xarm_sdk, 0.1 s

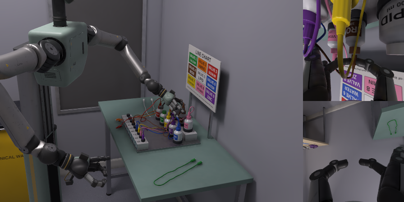R 421 -505 228, 86 20 -47, -23 97 -1, 24, tips 0 -22 129, 23 99 132, 0 20 131, -23 102 129. L 648 357 165, 85 -13 -51, 17 99 2, 8, tips 0 14 129, 23 -88 140, 0 -11 131, -23 -77 145. Base. Camera 743 -1524 993, -14 91 -39, 99 17 3
right.set_servo_cartesian([421.2, -505.4, 227.5, -179.2, 61.9, -165.8])
right.set_gripper_position(161)
right.move_thumb(0.0, -21.6, 128.7)
right.move_index(23.0, 99.2, 132.2)
right.move_middle(0.0, 20.0, 130.9)
right.move_ring(-23.0, 102.4, 129.3)
left.set_servo_cartesian([647.9, 357.0, 164.5, 177.2, 59.4, 168.0])
left.set_gripper_position(51)
left.move_thumb(0.0, 14.3, 129.4)
left.move_index(23.0, -88.4, 140.4)
left.move_middle(0.0, -11.0, 130.9)
left.move_ring(-23.0, -77.4, 145.4)
base.move(0.0, 0.0, 0.0)

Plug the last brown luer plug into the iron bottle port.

right.set_servo_cartesian([422.0, -504.9, 227.7, -179.2, 61.9, -165.8])
right.set_gripper_position(160)
right.move_thumb(0.0, -21.4, 128.7)
right.move_index(23.0, 103.3, 128.2)
right.move_middle(0.0, 20.1, 130.8)
right.move_ring(-23.0, 101.5, 129.6)
left.set_servo_cartesian([645.0, 356.2, 154.8, 177.2, 58.9, 167.9])
left.set_gripper_position(0)
left.move_thumb(0.0, -3.6, 116.5)
left.move_index(23.0, -88.4, 140.6)
left.move_middle(0.0, 15.2, 110.0)
left.move_ring(-23.0, -77.3, 145.4)
base.move(0.1, 0.0, 0.0)
